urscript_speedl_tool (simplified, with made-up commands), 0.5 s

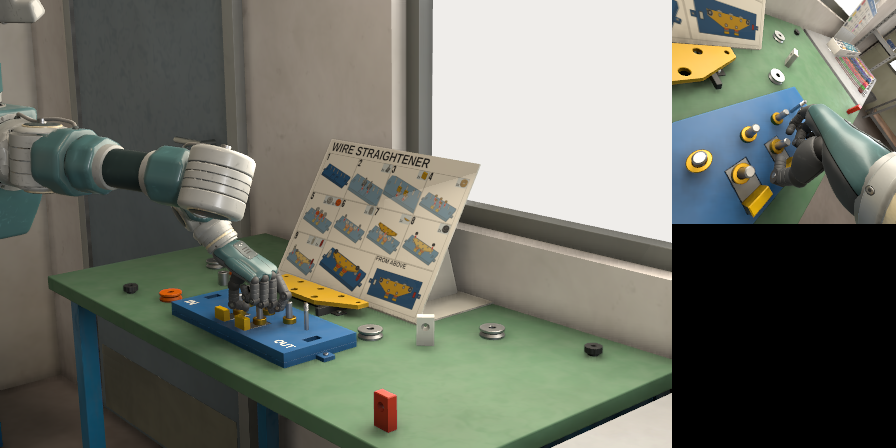R -146 558 1664, 1 100 0, 93 -1 -36, 22, tips 16 21 106, 17 72 107, 6 44 74, -10 40 65, -21 39 59. Base. Camera 602, 0 23 97, 100 2 0

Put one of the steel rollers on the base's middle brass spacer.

speedl(in_tool([0.001, 0.001, -0.051, 0.00, 0.00, 0.00]), a=5)
rq_move(203)
set_thumb([-0.001, -0.004, 0.001])
set_index([-0.001, 0.005, 0.001])
set_middle([0.000, -0.003, 0.003])
set_ring([0.000, 0.000, 0.003])
set_little([-0.002, 0.000, 0.002])
set_base([0.000, 0.000, 0.000])
